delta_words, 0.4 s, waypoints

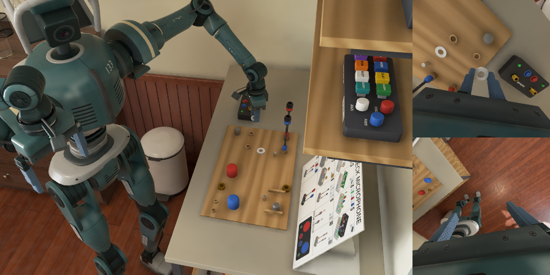R -339 619 567, 0 100 0, -60 0 -80, 110. L 132 1067 1213, 0 100 0, -19 0 98, 29. Base. Camera 1152, -4 69 72, 100 6 0

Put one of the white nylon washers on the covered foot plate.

R right 0 L left 1 up 2 away 148 cw 11 close 8 B500500500
